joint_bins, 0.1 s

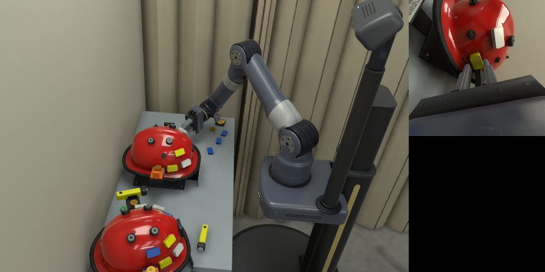R joints 47 61 87 74 90 -61, 495 -150 120, 54 83 -14, 4 14 99, 27. Torso joints 495. Base. Camera 362 1166 1125, 2 -79 -61, -100 -7 5

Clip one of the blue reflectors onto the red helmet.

131 123 129 118 122 126 63 128 128 128 128
